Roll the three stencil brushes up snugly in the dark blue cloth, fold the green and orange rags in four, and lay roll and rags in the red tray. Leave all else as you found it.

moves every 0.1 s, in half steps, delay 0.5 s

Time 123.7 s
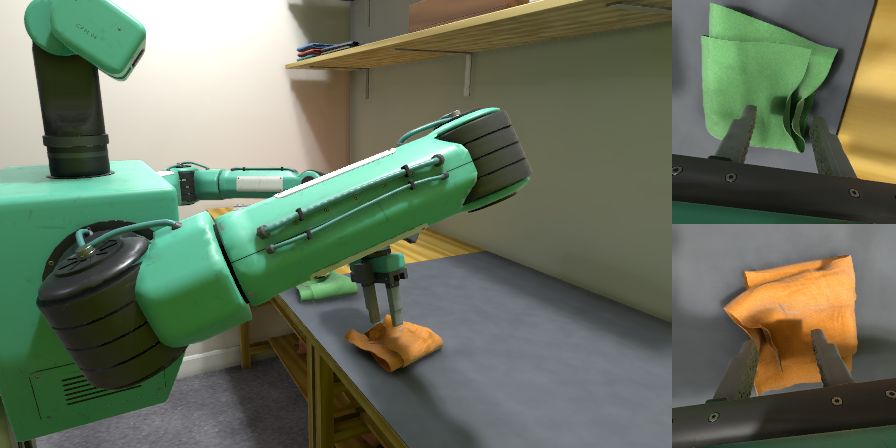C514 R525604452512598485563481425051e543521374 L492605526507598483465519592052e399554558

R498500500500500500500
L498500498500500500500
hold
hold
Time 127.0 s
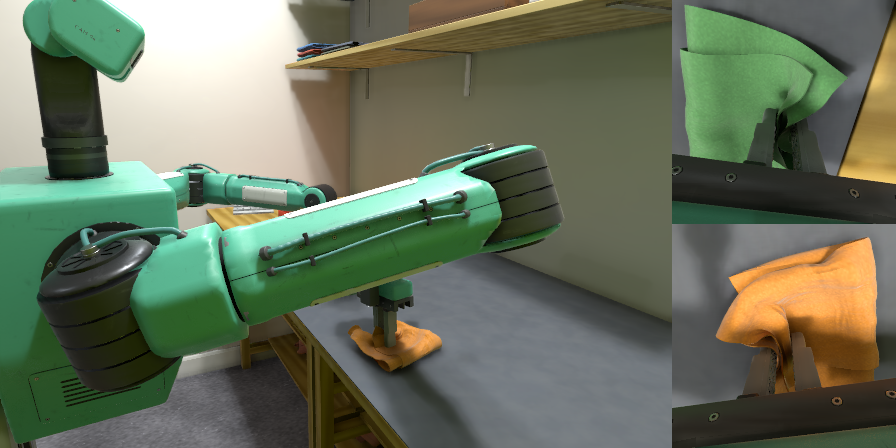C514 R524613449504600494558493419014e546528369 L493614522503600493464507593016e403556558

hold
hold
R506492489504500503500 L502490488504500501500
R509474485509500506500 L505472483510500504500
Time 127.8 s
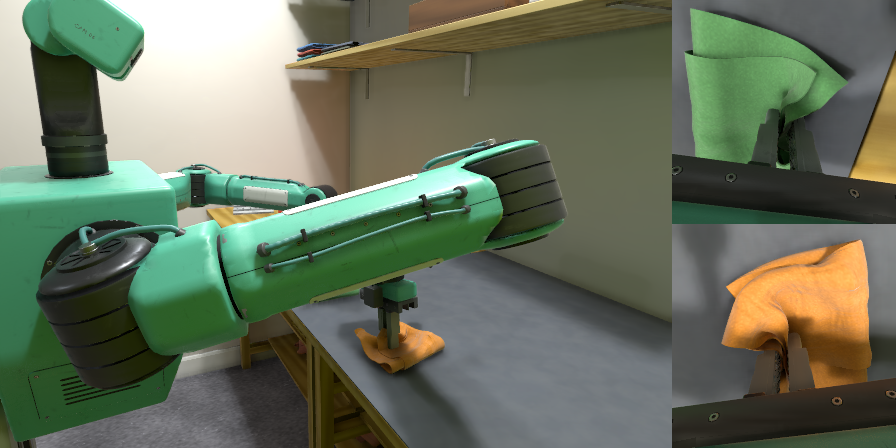C514 R526613447505600492558491419008e546527368 L494614520504600491464510593011e404556557

hold
hold
hold
hold
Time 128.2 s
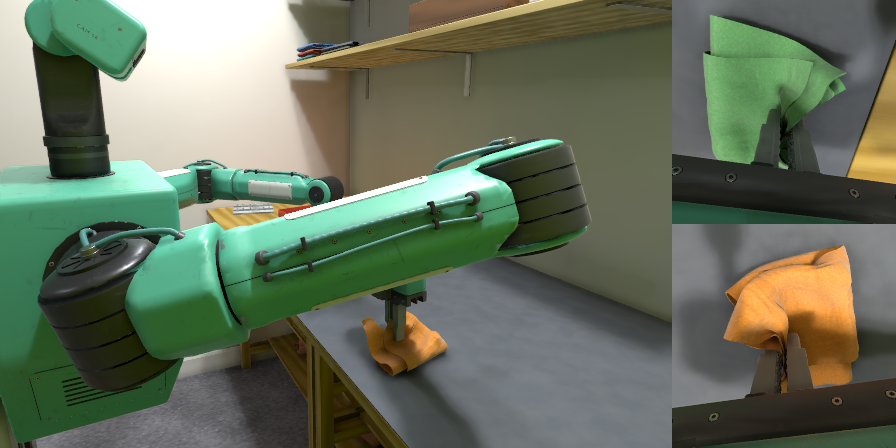C514 R528606444500600500558500418006e547525357 L495607516500600499464501593009e410553557

hold
L498502500
hold
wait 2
R506480487500498500500 L504480487500498500500
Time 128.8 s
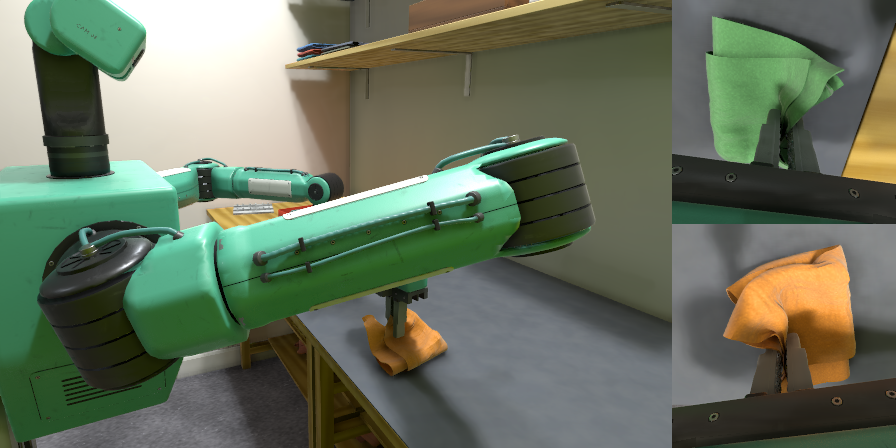C514 R528606444500600500558500418006e547525358 L495606517500600500464500593009e410553557

R514454476500496500500 L509456473498496500500
R522436467500494498500 L513436460498494498500
R526430466500492498500 L517428458498492498500e536466490
R530424479499486496500 L525426470497484495500e537462488
R532426493497478491500 L534428481497474491500
R531436509496474489500e488470510 L536436494496468489500
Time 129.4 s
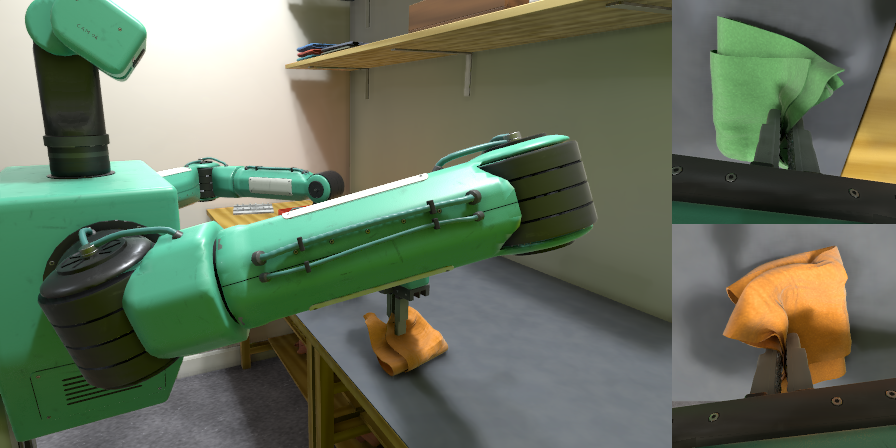C514 R530601442501600500559500419006e547523354 L496602514500600500463501593009e412551556

R531446520496472489500e488470522 L540446503494466489500
R536462528496472489500 L548460506494466489500
R543476536496470489500 L557474510496466489500
R549488543496470489500 L567486513496466489500
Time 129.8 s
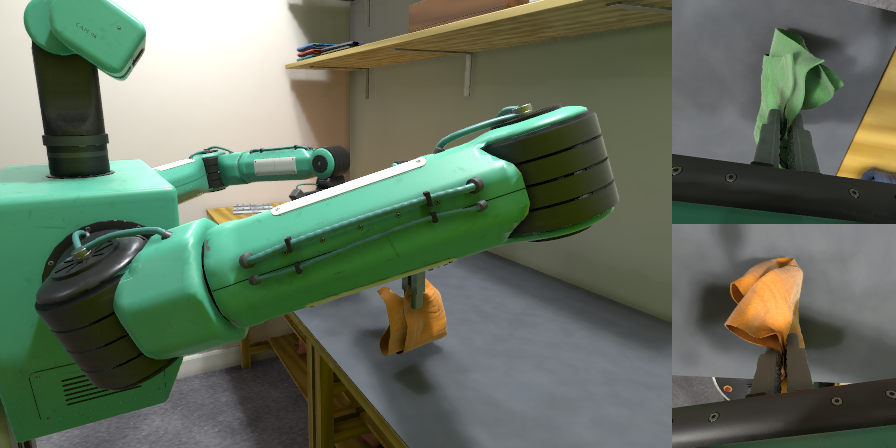C514 R535587438503600500565498424006e546518347 L500587508503600499454503589009e417545555

R555496548498472487500 L574496517496464489500
R554500550498472487500 L576500519496464489500e542498483
R554502550498470489500 L576500517496466487500e542494481
R554502550498470489500 L576500517496466487500
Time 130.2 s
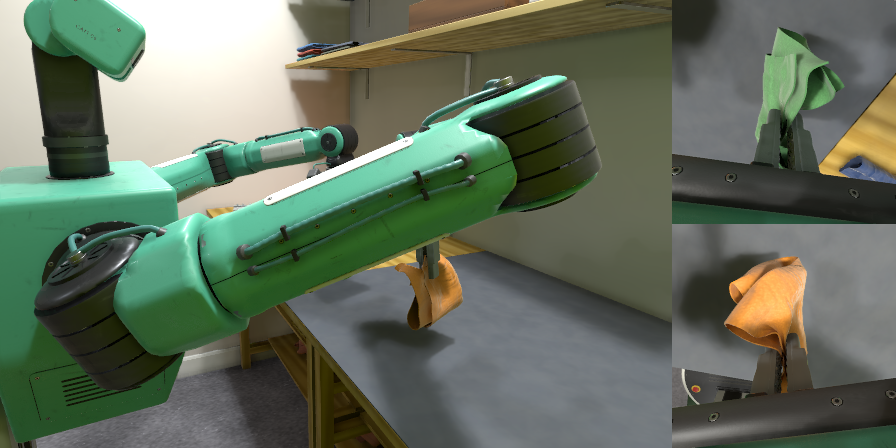C514 R544575444513599498581489443006e543512353 L512576509513599497431511572008e423541553

R556500550498470487500 L576500519496466487500
R556500550498470487500 L576500519496466487500
R556500552496472487500 L574500519496464489500
R554500552496472487500 L574500519496464489500
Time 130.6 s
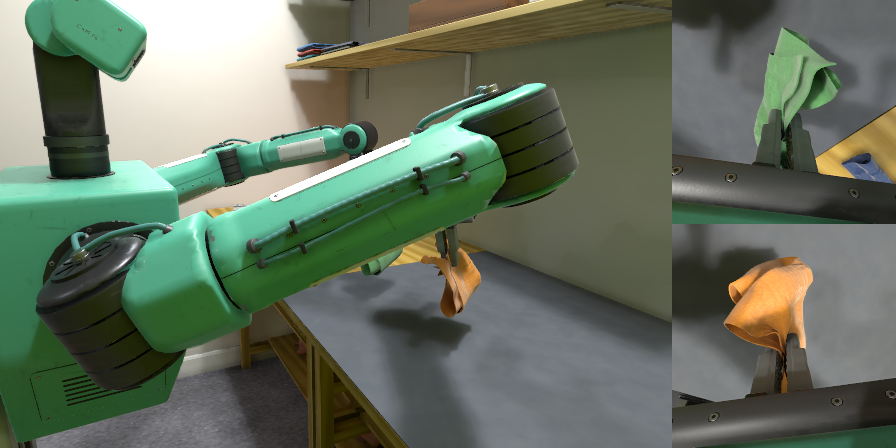C514 R556575455521598500590481462006e543514363 L529575513521598498416520551007e432540549

R554500552498470487500 L576500519496466487500e546494469
R554500550498470487500 L576500517496466487500
R554500550498470487500 L576498519498466487500
R554500552498470487500 L576500519496464487500
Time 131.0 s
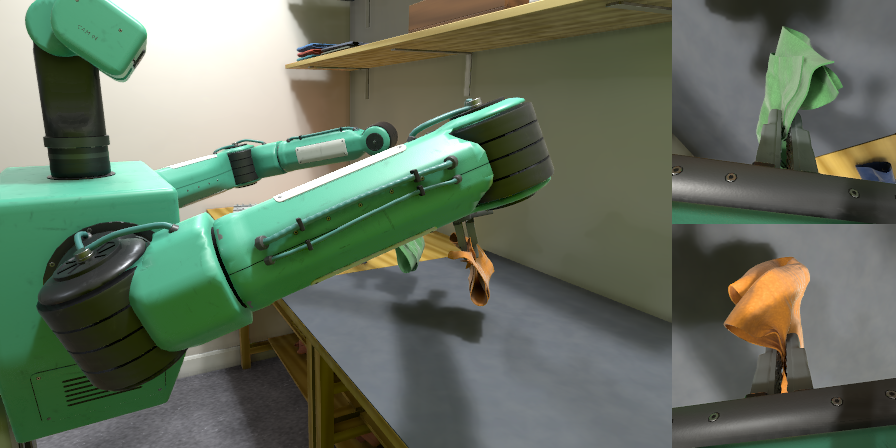C514 R569575467529596503595472483006e542517373 L546575518529596501408528526007e441541544

R554500552498470489500 L576500519496464487500
R554500552498472489500 L574498519496466489500
R550500549498474487500 L570498518496468489500
R540500539498478489500 L556500516498474489500
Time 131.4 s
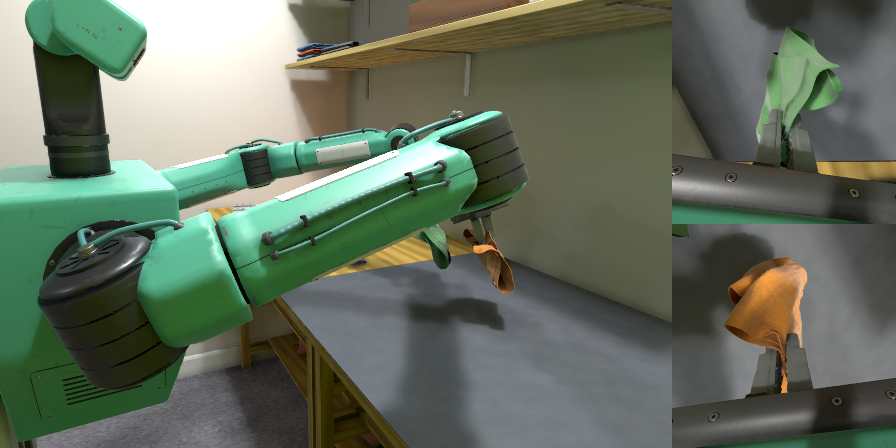C514 R581574479536593508593464505006e540521384 L562575522536593506407536501007e452540537

R519502534498480489500 L541500511499478496500
R502500523498486487500 L522500504500482502500
hold
R486500510496492485500
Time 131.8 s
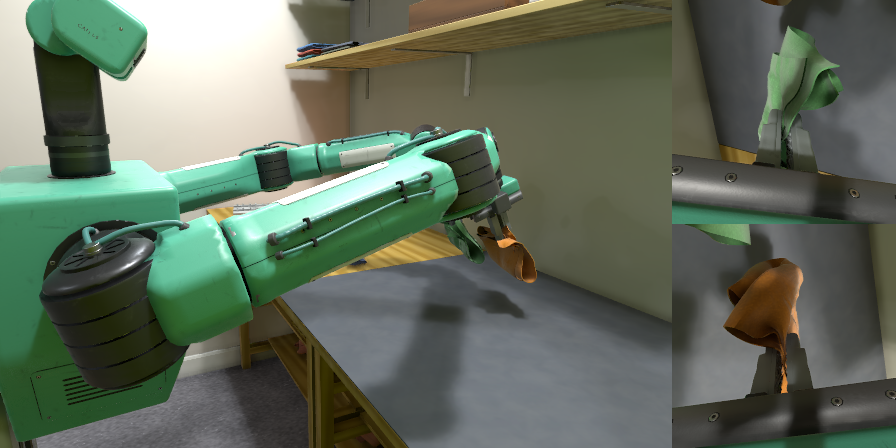C514 R594574490539591514588458523006e536527396 L579575527542590512413543477006e463541527

hold
hold
hold
hold
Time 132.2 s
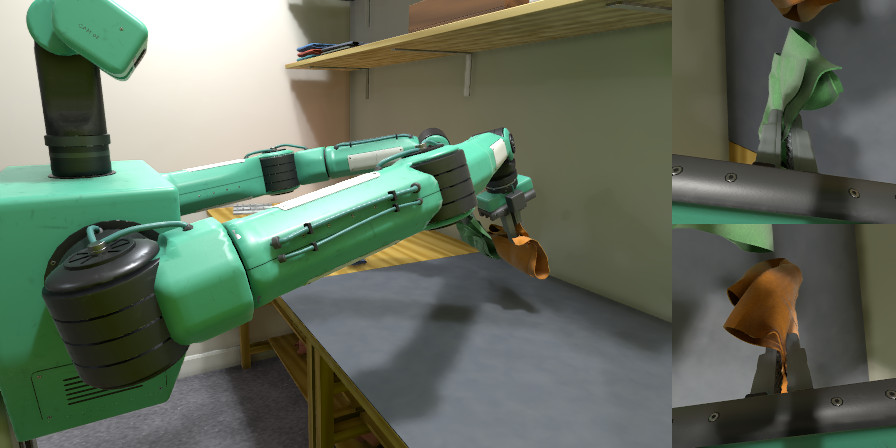C514 R599574493537591517587460529006e533530402 L584575529548587514418550471006e465542525

L501502496502490514500
R495500505 L493504493e524482466
R506500499 L478504484
R515500494 L467502480
R522500488 L463500481
R518500487 L469502489
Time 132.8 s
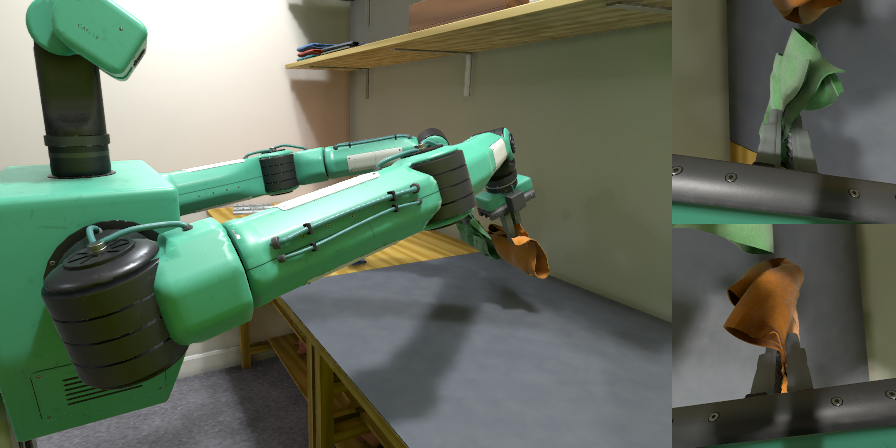C514 R598574493537592517587460529006e533530402 L584575529548586514418550471006e465542525

R507500493499498496500 L485502493
hold
R498500498
R498500498500500498500
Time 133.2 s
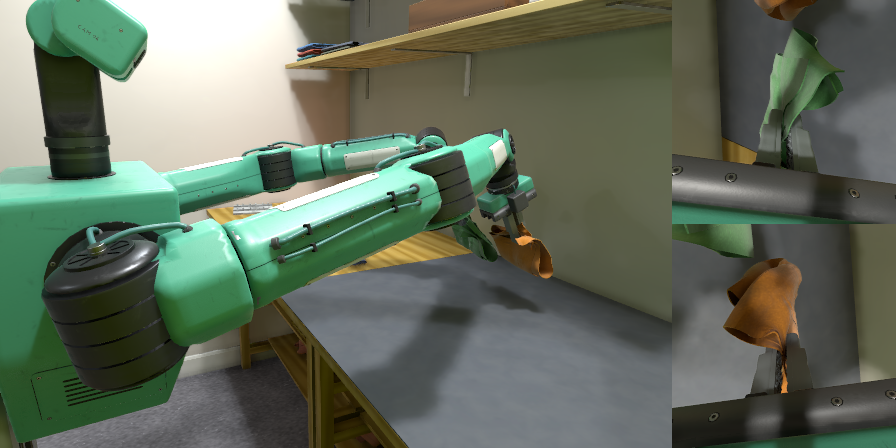C514 R602574493541590517584456532006e533531402 L579575526544588516417547469006e462540528

hold
hold
hold
B501503501
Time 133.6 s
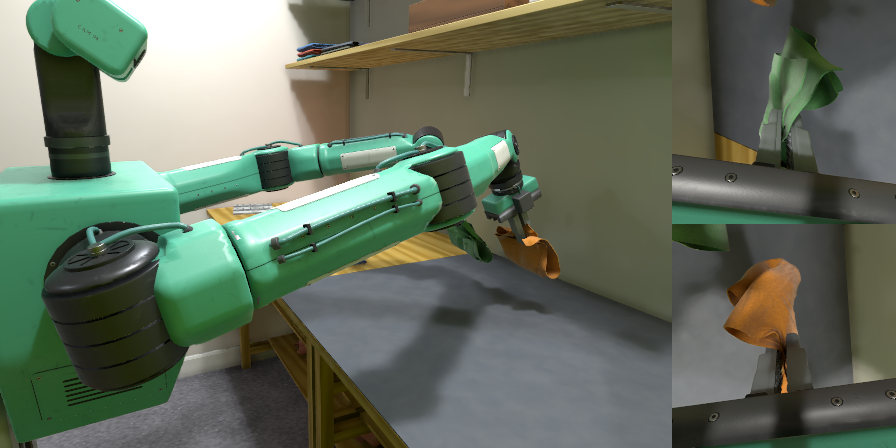C514 R603574492542589516583455533006e533531402 L577575525542589516417545468006e462540528

B503508502
B505515503
B507522504
B510528506
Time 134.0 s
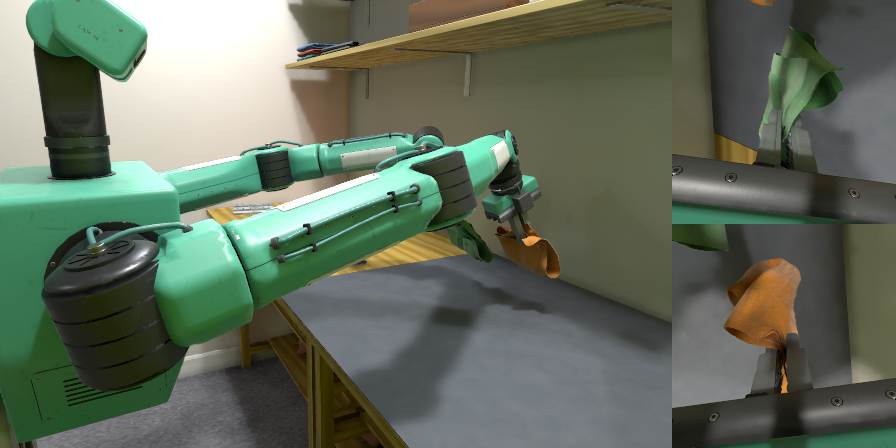C514 R603574492543589517583454532006e533531402 L577575525542589516417545468006e462540528

R496500499500500500500 B512534507
R496502499 B513540508
B515545509
B517549511
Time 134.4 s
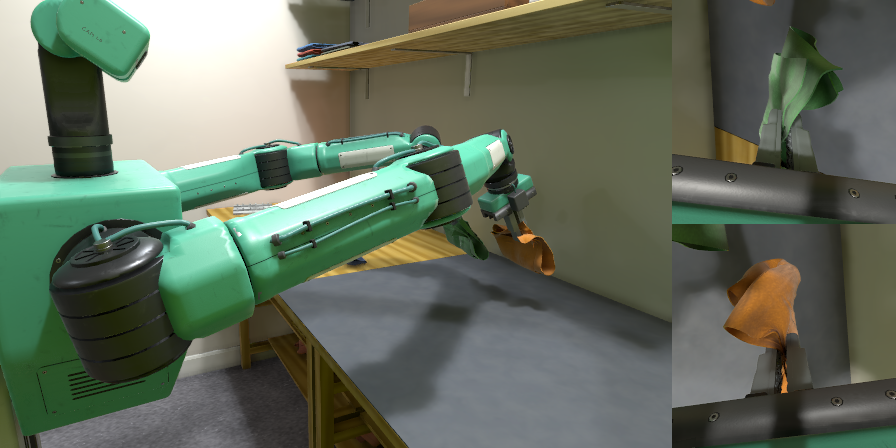C514 R601574500542589517583454533006e532531409 L575575532542589517417545467006e459540535

B518554512
B519558512
B520561513
L496500499 B521564514
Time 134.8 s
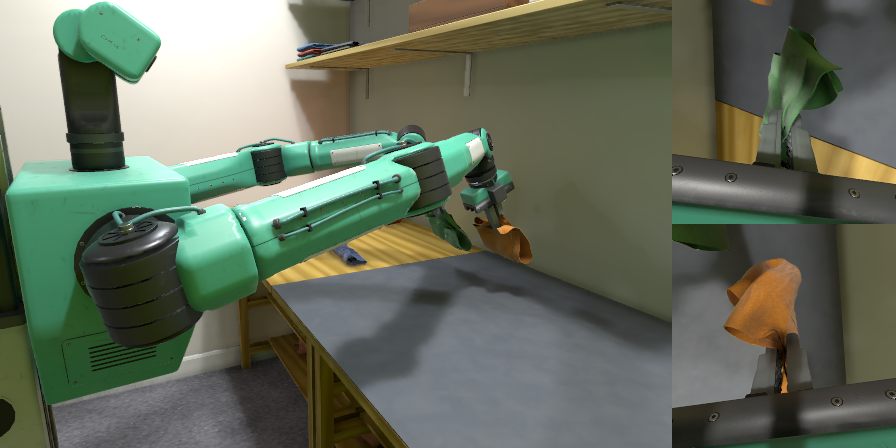C514 R596575519542589518582455535006e530531424 L569575551542589518418545465006e455540548

B522566514
B523568514
B523568514
B523568514
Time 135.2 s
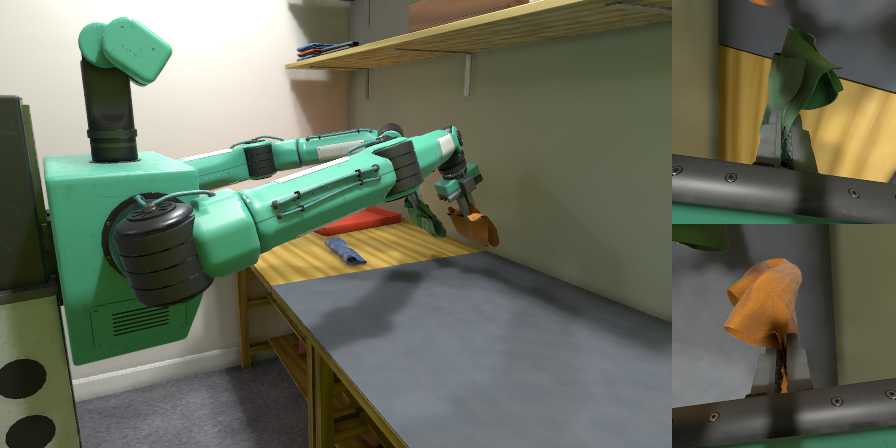C514 R585575556541589519580455538006e522531460 L557576587541589519419545462006e442540581

B522568515
R495498495500500500500 B522568515
B522566514
R499502492 B521563513
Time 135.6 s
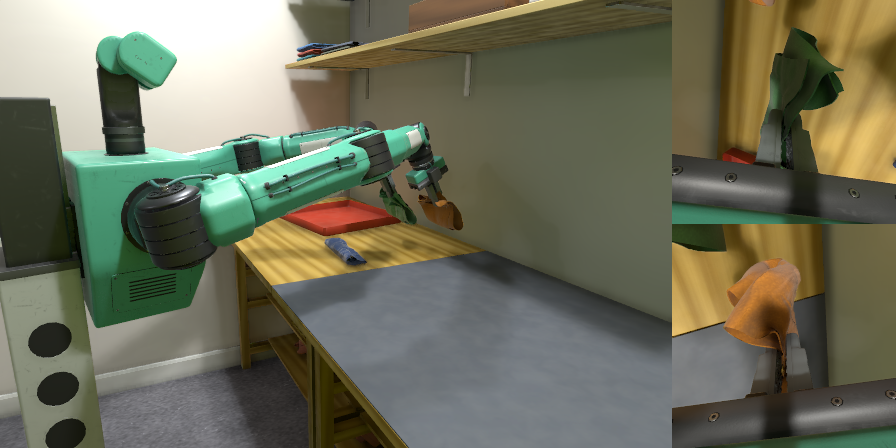C514 R573574593540589521579454541006e515530493 L543575622540589521421545459006e429539612

B520560513
B519556512
B518552511
B516548510
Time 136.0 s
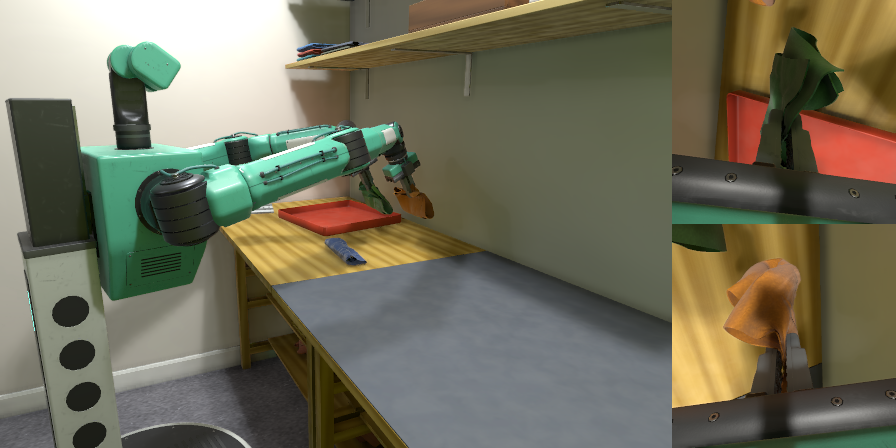C514 R557574631539589523577455545006e505530529 L527575659539589523423545455006e414539643

B514543509
B512538508
B511533507
B509527506
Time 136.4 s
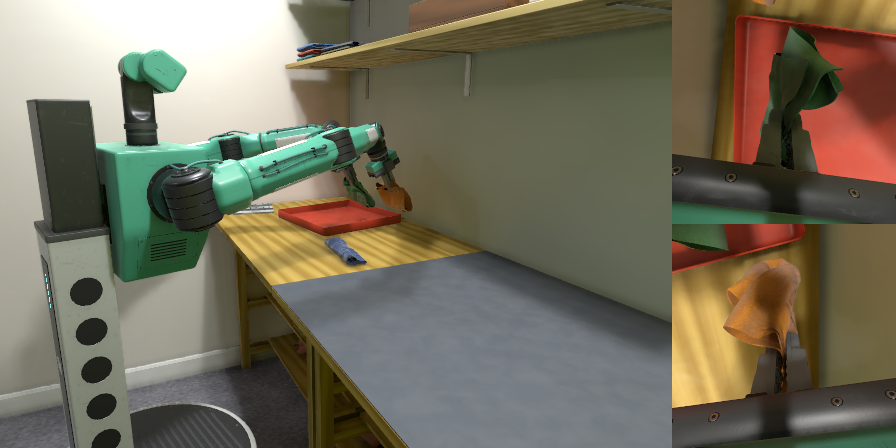C514 R545575662538589524575455548006e495529558 L513576689538589524425545452006e398539670

R499494494 B507520504
B504513503
B502506501
hold
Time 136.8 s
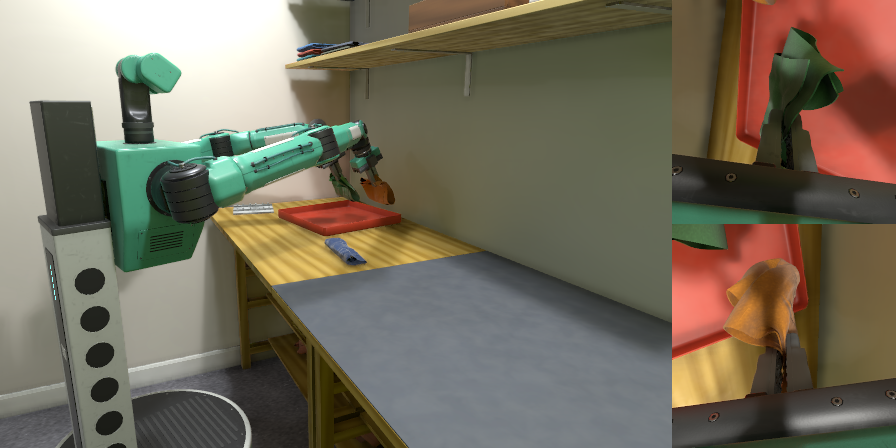C514 R535575681538589525574455549006e488530575 L502576708538589525426545451006e390540684

hold
hold
hold
hold
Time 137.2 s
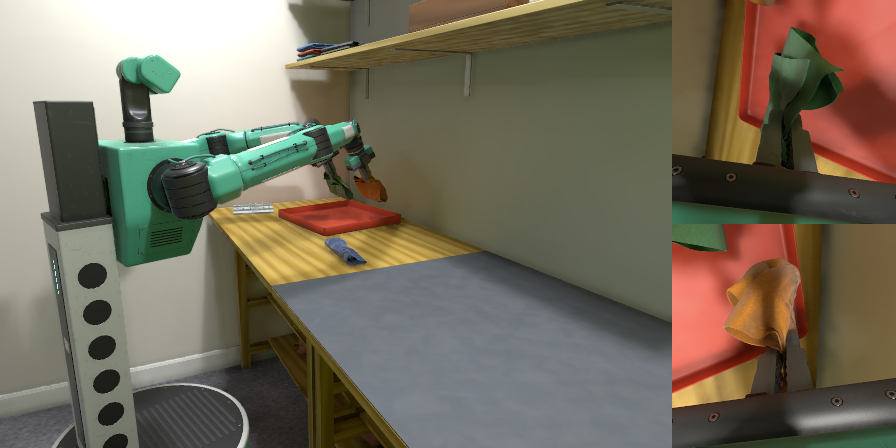C514 R530575691538589525574455550006e483530586 L497576717538589525426545450006e384540693

hold
hold
hold
hold
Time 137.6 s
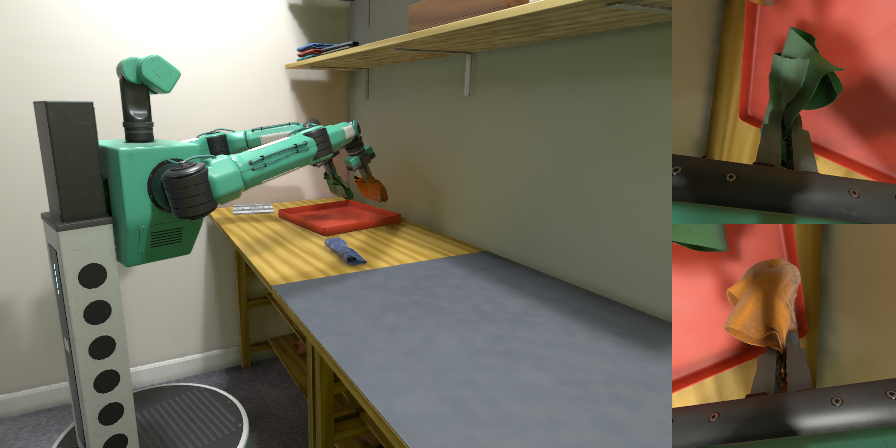C514 R530575691537589526574455550006e483531587 L498576717538589525426545450006e384540694

R495520505503500496500 L497520508503500496500
R493544515503498494500 L493546519505500495500
R492564523503498492500 L489566527505498493500
R488570522506498491500 L488572524505498493500
R476572508 L478572510503498494500e477536516
R471566491 L470566495
R465554480500500502500 L465554482500500502500
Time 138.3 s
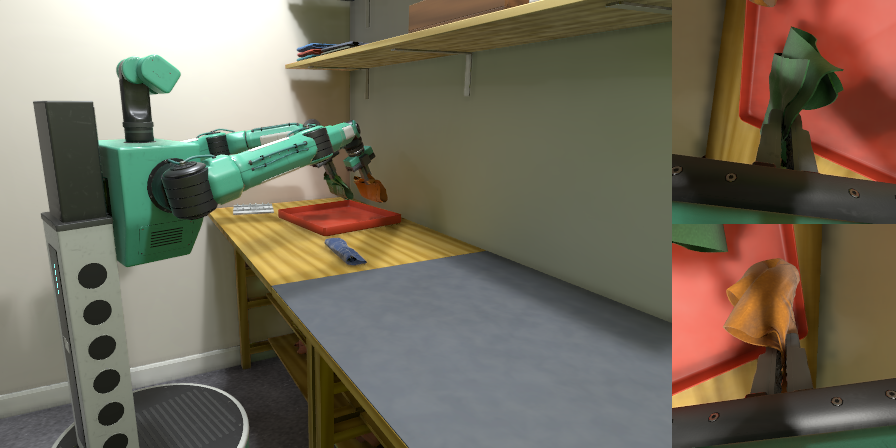C514 R530576691538589526573454550006e483531587 L497577717539589526427546450006e384541694

R464546474497500504500 L462548475497500506500
R464540474497500506500 L466540474495500505500
R468534476497500506500 L470536477495500505500
R471530479497500506500 L471530479497500506500
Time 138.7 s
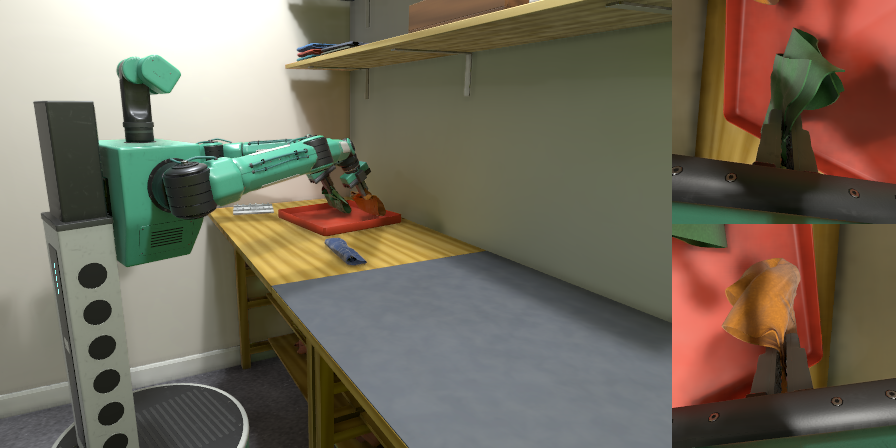C514 R527592696542586529570449549006e483538588 L494593722542586529429551451006e378549698

R477524482497500506521 L474522483497500506522
R482510485 L480510484
R486498487 L486500487
hold
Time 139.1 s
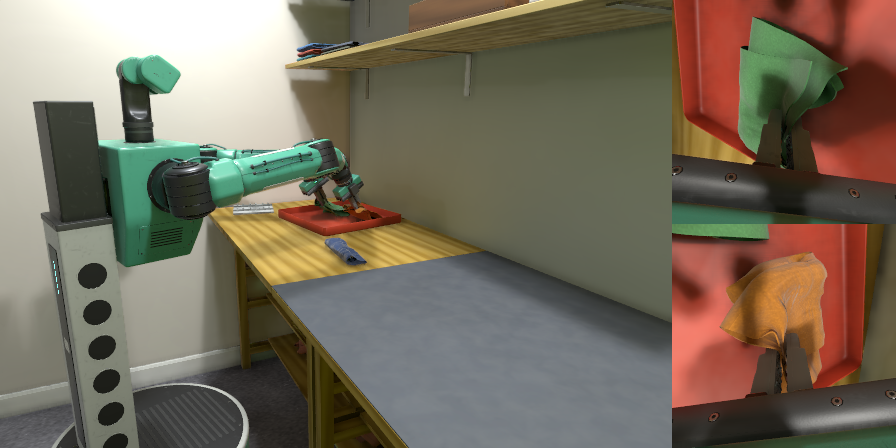C514 R519604691540587528572451550006e488540583 L486605717540587528428548450006e370555702

hold
hold
hold
R498498498
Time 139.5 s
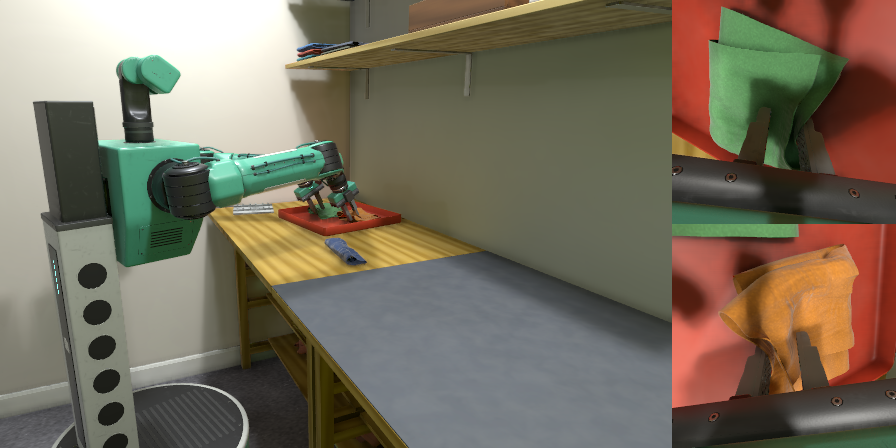C514 R514608688537589526573454551027e490540581 L481609714537589526427546449028e367557703

hold
hold
hold
hold
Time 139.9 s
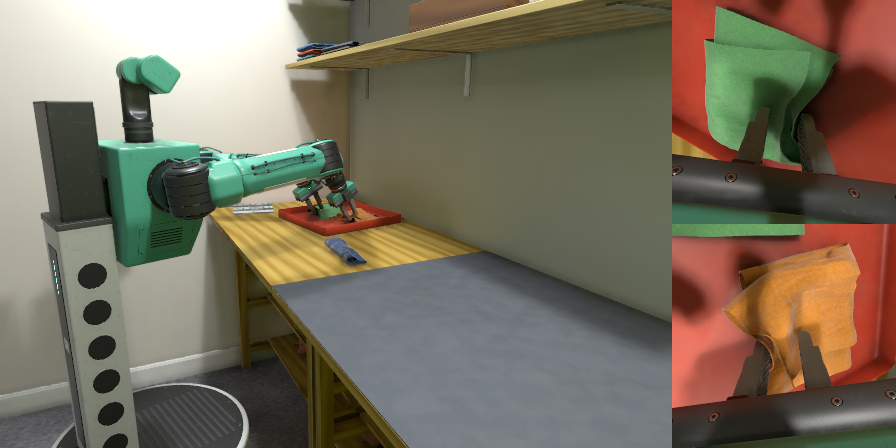C514 R514608687537589526573454551027e490540581 L481609714537589526427545449028e367557703

hold
R498494498 L499494496
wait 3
R495478493 L493476493500508500500e500484502
R492456486500500502500 L488454488500516502500
R499442471497504508500 L487448483499522508500
R510444453493508515503 L489460480495524515500
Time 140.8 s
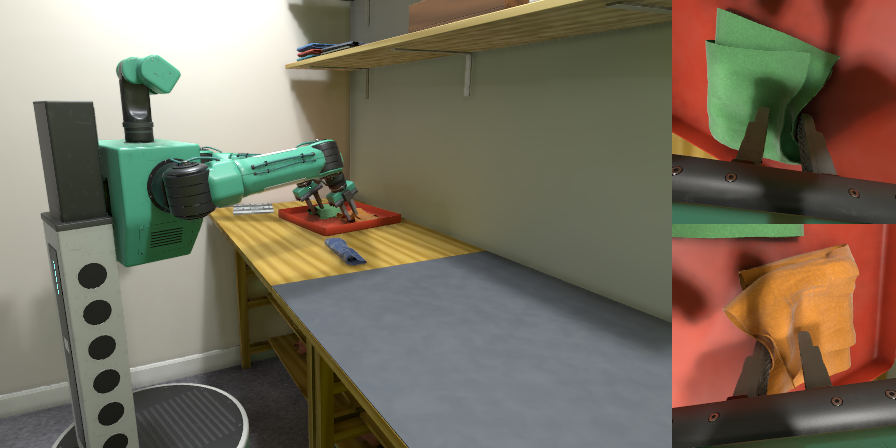C514 R514607687537589526573454551027e490540581 L481608714537589526427545449028e366556703

R518456432491510519500 L495474481492526521500
R518472416491512519505 L497484481492526525500
R509486412491508515500 L497488481493526527500
R501492413494506509504 L497486481493524527500
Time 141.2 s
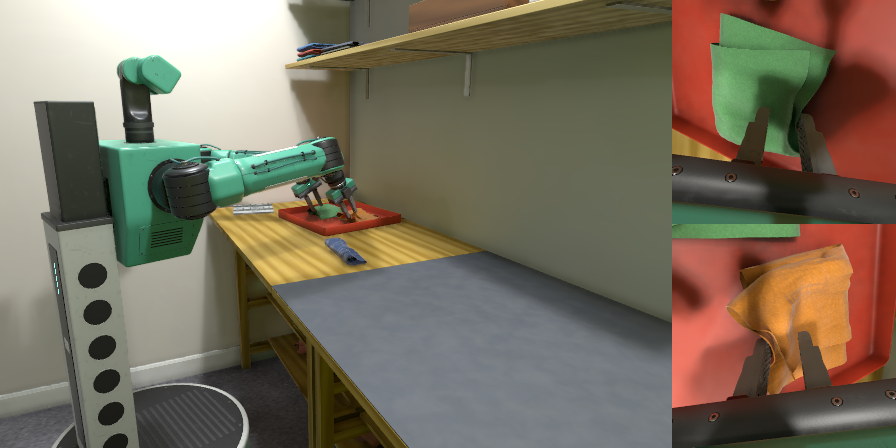C514 R513602686537590525574455551027e492536579 L479603712538590523422544455028e365552704

R496498414497504508500 L495486483493524527500
R496500414497504508505e528486432 L495488483493526527500
R496500416495504507500e523488435 L497490479494528523500
R496498416495504507504 L498490473495530519503
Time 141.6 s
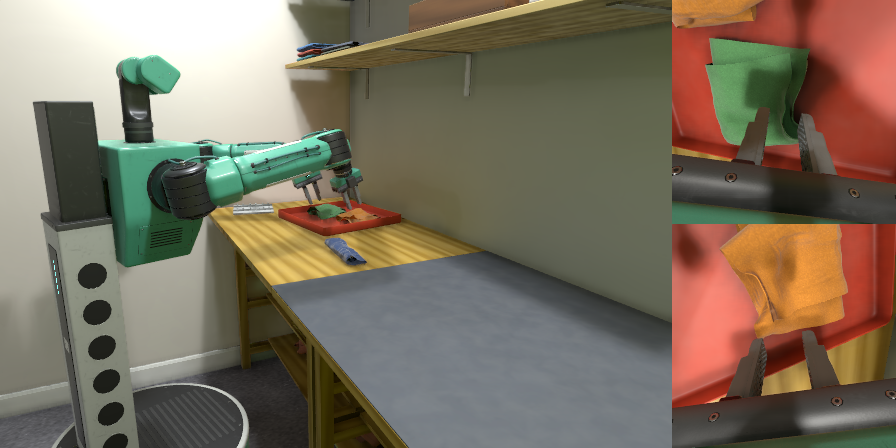C514 R516594671526595517582469547035e499531566 L478598709526596511409528470028e371549701

R496498416497504508500 L501492468498534512500
R496498416497504508504 L504496462501536504503
R494498416495504507500 L505496460502538500500
R494500416495504507505 L505498460500538500503e512496492
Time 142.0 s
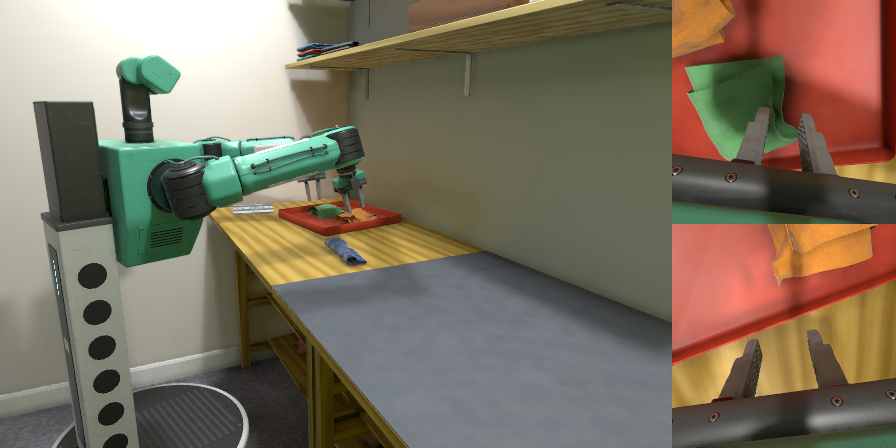C514 R516593652522597514585474546044e506528550 L478596705507600502401507488028e381546696

R494500418497504508500 L507500459500536500500
R496498418497504508504 L507498459500536500500
R496498416495504507500 L505500458500538500500
R496498416495504507504 L505498460500538500505
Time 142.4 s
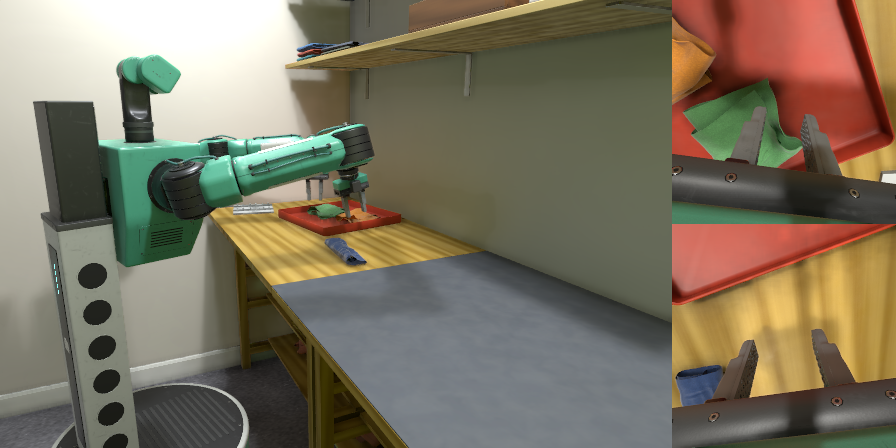C514 R516593636517598511587479544052e509528538 L478595699500600500401500510034e384545694

R494498418495504507500 L507498461500538500500
R494498416495504507505 L507498461500538500503
R494498416497504508500e492506430 L505498460500536500500
R496498418497504508504 L505498460500536500503
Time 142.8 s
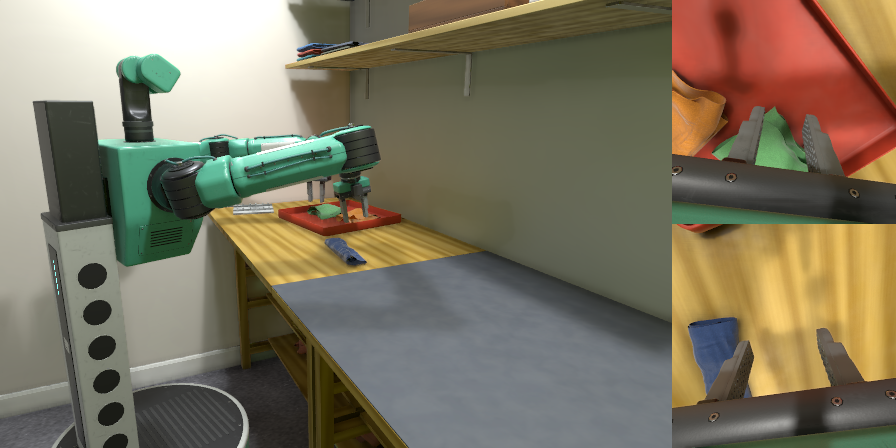C514 R515594616512599507590486542061e512528518 L480595689500600500409500541037e387545693

R494498418495504507500 L505498460500538500500e518498487
R494500418495504507503 L507500461500538500503e517498487
R496506418497504506500 L507498461500538500500e519498485
R497512422497504506500 L505498460500538500500
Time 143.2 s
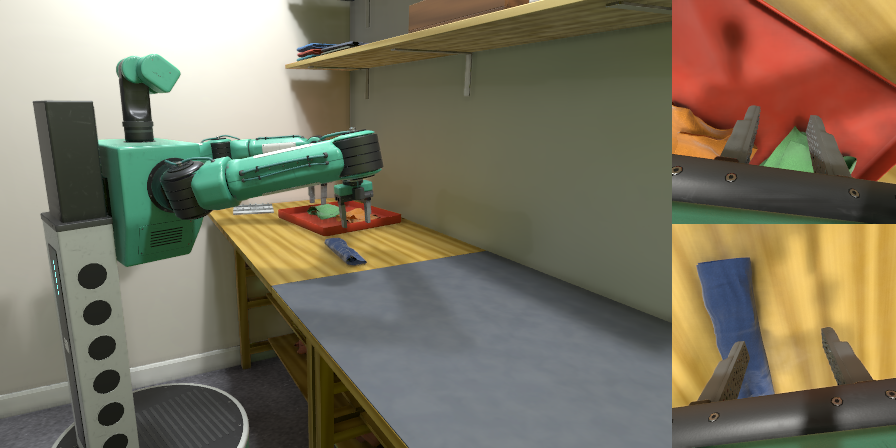C514 R515594600508600504591491540070e512530505 L482595682500600501422500563045e389545691

R497516435 L505498460500536500500
R499518449 L505498460498536500505
R499512471 L505500460498538500500
L507500461500538500500
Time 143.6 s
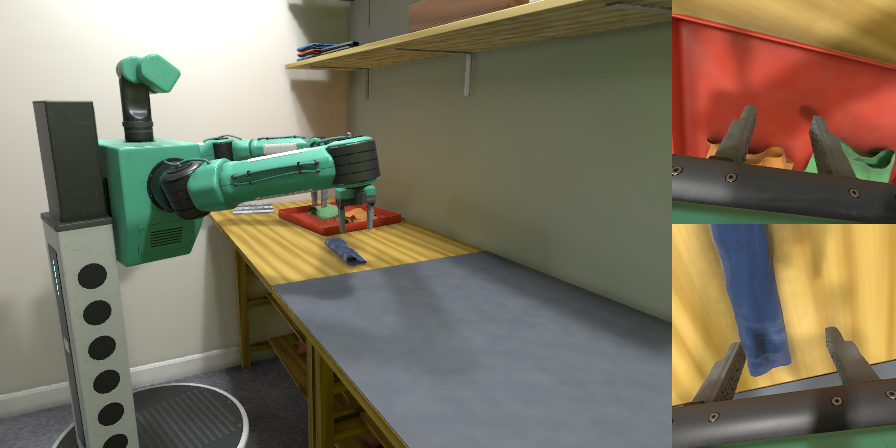C514 R514594580502600501593498537077e508533484 L484595672500600501446500584051e392545689

R496498501 L507498459500538500500
L505498458500538500505
L505498456500536500500e519496481
L505498456500536500500
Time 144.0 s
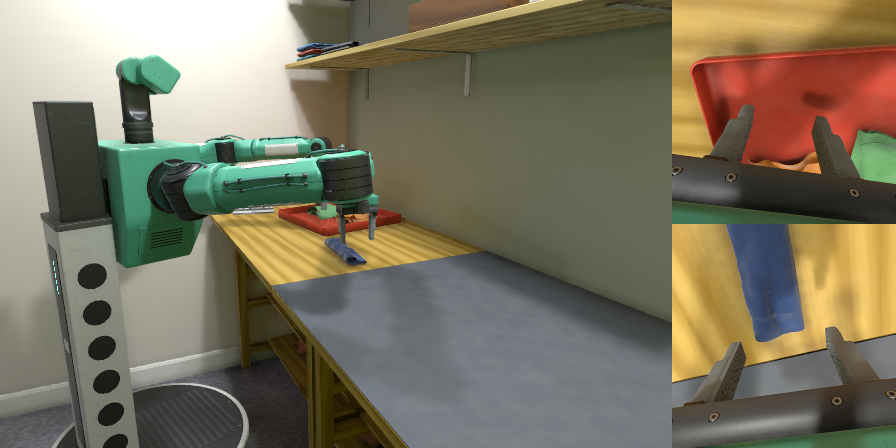C514 R514598567500600501593500536077e504538474 L486595663500600500472500596056e395545686

L507498459500538500500
L507498457500538500505
L505498458500536500500
L505498458500538500500
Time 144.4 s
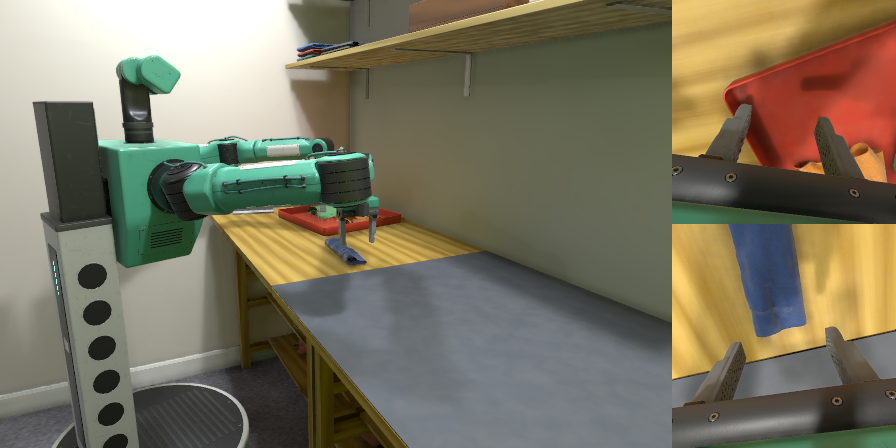C514 R514598566500600500593500536077e504538474 L488595654500600500501500600061e399545683

L505498458500538500500
L507498457500538500504e521496475
L507498457500538500500
R498498500 L505498456500536498503
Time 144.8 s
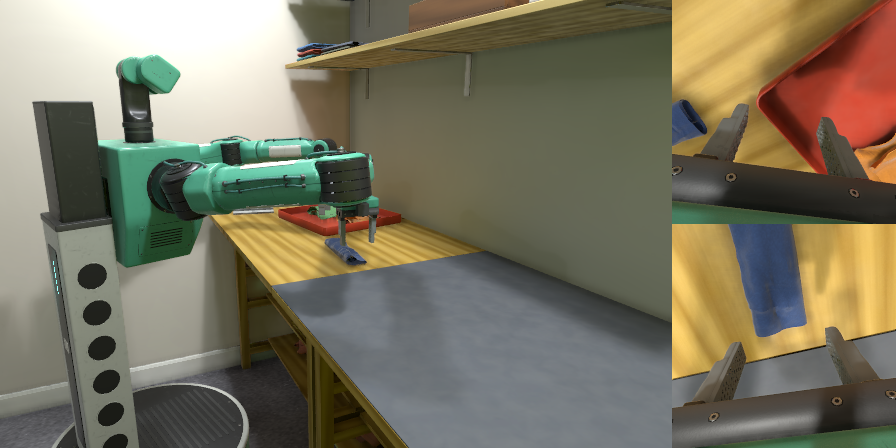C514 R514598566500600500593500536077e504538474 L490595646500600500525500597066e403545680

L505498458500536498500
L505498458500538500500
L507498457500538500500
L507500457500538500504
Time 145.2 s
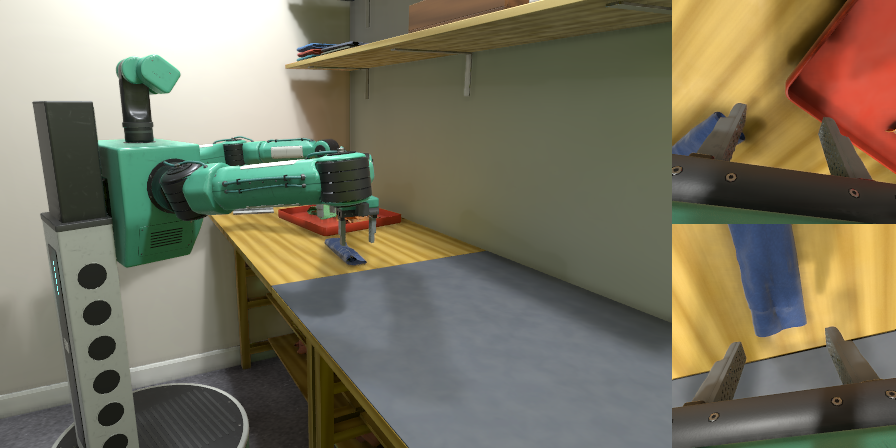C514 R514598566500600500593500536077e504538474 L492595635499600500555500584070e408545674

L506504454500536500500
L506510452500534500500e520506469
L507518459500528500500e520504469
L506522465500520500500
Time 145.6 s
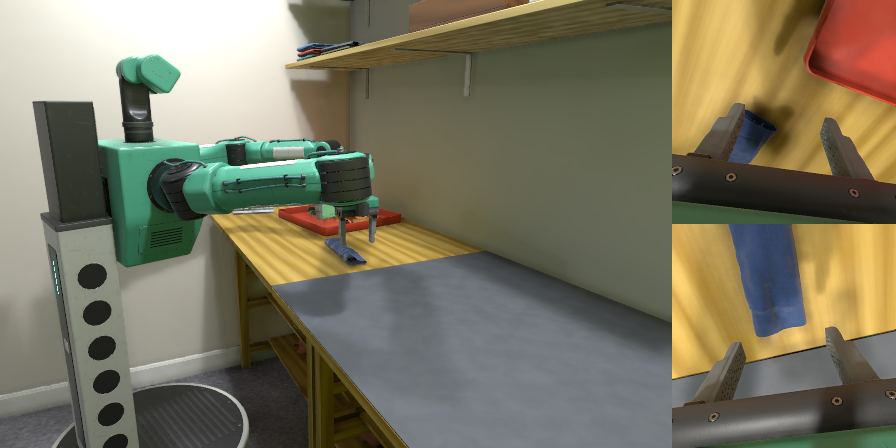C514 R514598566500600500593500536077e504538474 L494595627500600501574500568073e411545670

L502512478498512500500
L497502493
hold
hold
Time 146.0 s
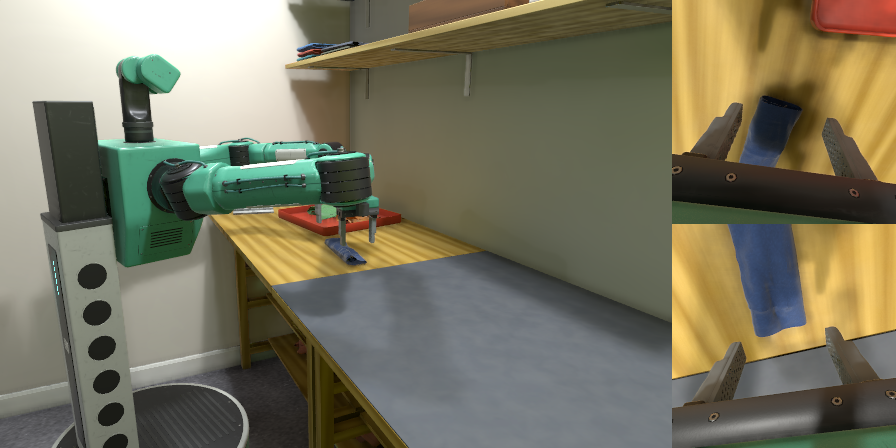C514 R514598566500600500593500536077e504538474 L496597616500600501591500542077e416546662

hold
hold
R498498502 L496500501
L495500503
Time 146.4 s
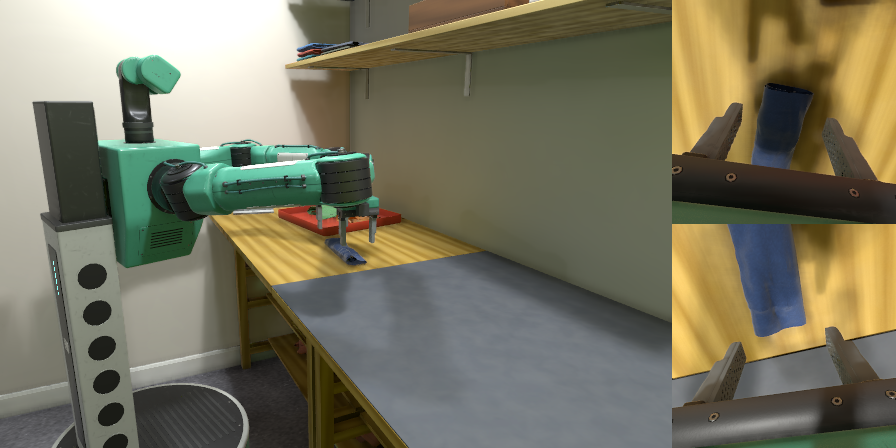C514 R514598566500600500593500536077e504538474 L497599612499600500594501535077e417547661

hold
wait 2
R492516501500500500497 L500514500500502498497
R487532502500500500496 L502530502
R488540500e503504505 L501540504500504500500
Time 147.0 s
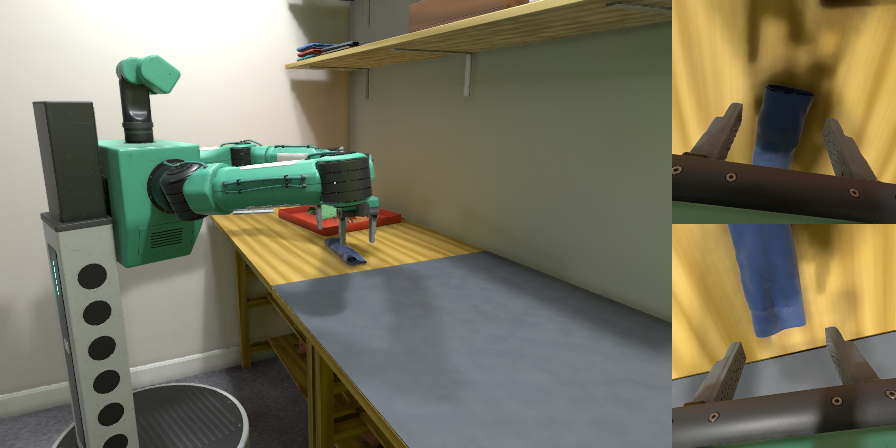C514 R514598567500600500593500536077e504538474 L497600612500600500593501536077e417547661

R490540500 L501538504
R494536501 L500536502
R496532499 L498532500
R498528500 L498528500500500498497
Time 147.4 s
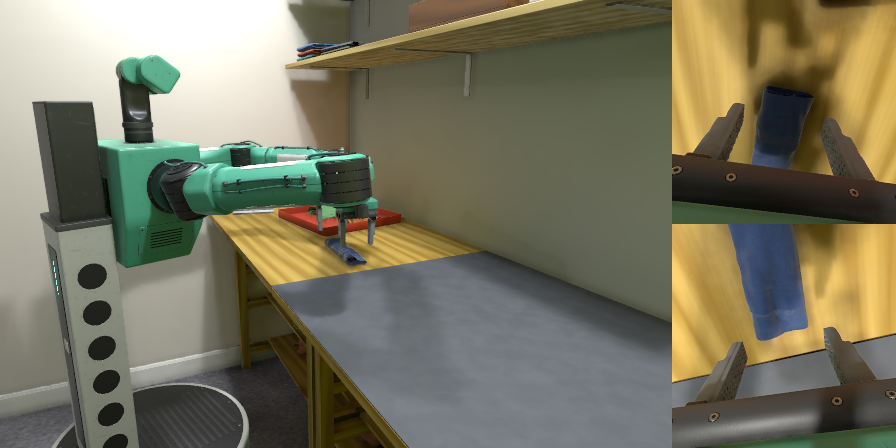C514 R513602567500600500593500536073e505539475 L497603612500600500594500535074e417549661

R498524500 L496524499500500500497
R498512500 L496512501
L498502502
hold
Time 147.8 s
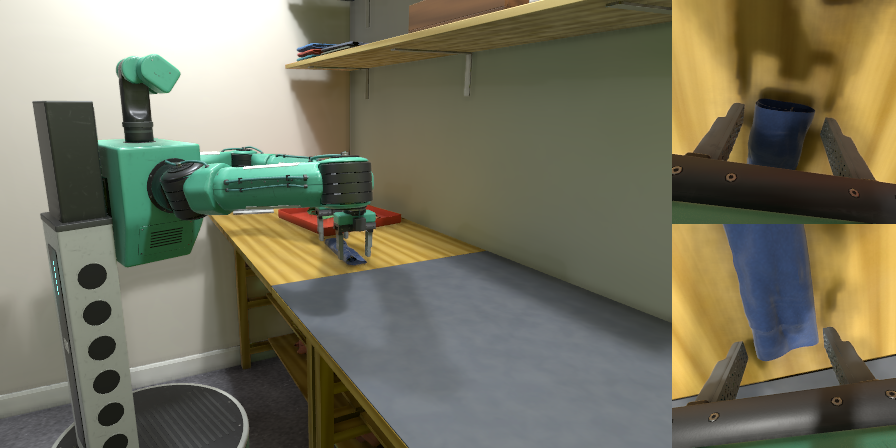C514 R512610567499600500593500536073e505540475 L498611613500600500594500533074e417554661

R498500500498500500460 L498500500500500500460
R498500500498500500460 L498500500500500500460
R498500500500500500460 L498500500500500500490
R496500499500500500490 L496500499500500500490
